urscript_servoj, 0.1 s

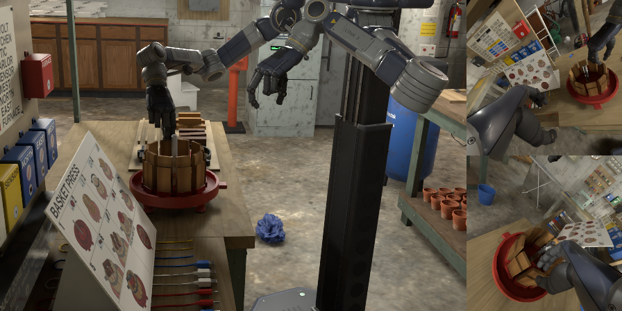R joints 26 56 -60 68 79 -78 -56, 540 -59 175, 0 3 -100, 10 99 3, 15, tips 15 30 125, 24 59 126, 7 61 126, -10 43 56, -22 42 51. L joints 70 76 -69 138 62 -96 63, 369 205 323, 1 -7 -100, -100 -6 0, 55, tips 15 -11 124, 24 -80 126, 6 -83 125, -10 -40 66, -21 -39 60. Torso joints 728. Base. Camera 991 1280 621, -42 -84 -34, -90 43 4
servoj([0.4599, 0.9786, -1.0491, 1.1890, 1.3822, -1.3586, -0.9840]) # right
rq_move(216) # right
set_thumb([0.015, 0.030, 0.125]) # right
set_index([0.024, 0.059, 0.126]) # right
set_middle([0.007, 0.061, 0.126]) # right
set_ring([-0.010, 0.043, 0.056]) # right
set_little([-0.022, 0.042, 0.051]) # right
servoj([1.2133, 1.3231, -1.2110, 2.4166, 1.0797, -1.6720, 1.1045]) # left
rq_move(108) # left
set_thumb([0.015, -0.011, 0.124]) # left
set_index([0.024, -0.080, 0.126]) # left
set_middle([0.006, -0.083, 0.125]) # left
set_ring([-0.010, -0.040, 0.066]) # left
set_little([-0.021, -0.039, 0.060]) # left
set_torso([0.728])
set_base([0.000, 0.000, 0.0000])

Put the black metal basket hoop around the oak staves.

servoj([0.5542, 0.9816, -1.0448, 1.2905, 1.3778, -1.4045, -0.8705]) # right
rq_move(183) # right
set_thumb([0.015, 0.026, 0.125]) # right
set_index([0.024, 0.068, 0.126]) # right
set_middle([0.007, 0.068, 0.126]) # right
set_ring([-0.010, 0.041, 0.061]) # right
set_little([-0.021, 0.040, 0.055]) # right
servoj([1.0141, 1.2750, -1.3849, 2.4379, 0.8674, -1.7120, 1.3576]) # left
rq_move(160) # left
set_thumb([0.015, -0.022, 0.124]) # left
set_index([0.024, -0.068, 0.126]) # left
set_middle([0.006, -0.071, 0.125]) # left
